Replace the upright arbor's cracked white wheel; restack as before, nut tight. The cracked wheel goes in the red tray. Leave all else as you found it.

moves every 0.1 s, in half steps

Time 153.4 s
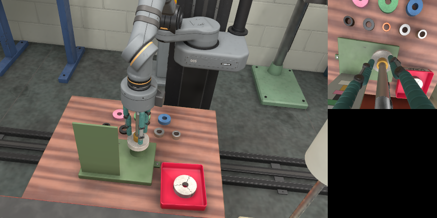C542 R491664404500600500569500573043e501564455

R500422500
R500408500
R500400500
R499398502
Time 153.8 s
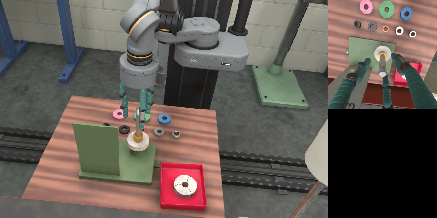C542 R490647404500600499568501573063e503557460

R494410515
R487428532
R473462559
R462496581501500498500
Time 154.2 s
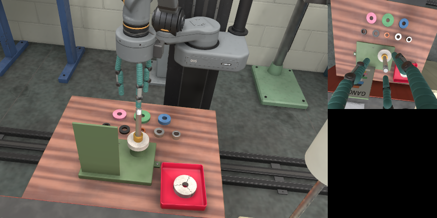C542 R486632413500600499568501573068e503552468

R458522590
R459536589e480492569
R466552579e481498558
R471566568
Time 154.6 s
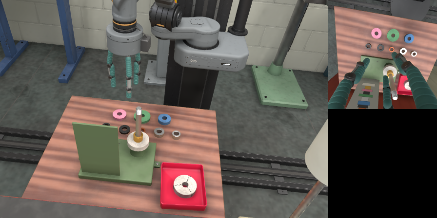C542 R478641431500600499568500573068e499549483

R476580554
R479588544
R481590541
R481590541
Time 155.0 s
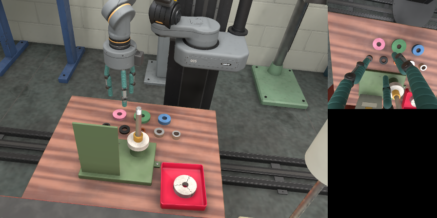C542 R474658440501600500568500573068e495551485

R482592539
R482590539
R485572531
R489550522
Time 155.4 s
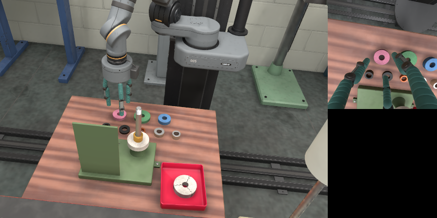C542 R470678449501600500568499573068e488557482

R496526512
R499508504
R500500500
hold
R500502500
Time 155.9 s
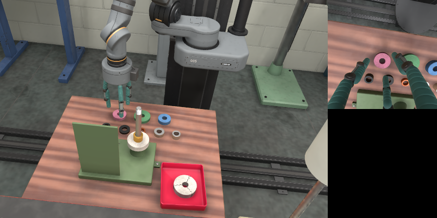C542 R470680450501600500568500573068e487559481

R500516500
R498530499e491524489
R498536499
R500534500500500500476
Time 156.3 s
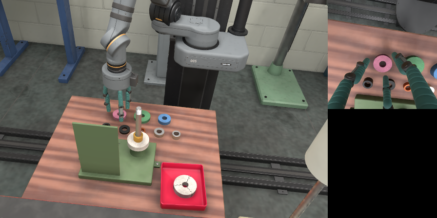C542 R470687450501600500568500573068e486563479

R500520500
R500508500
R500502500
hold
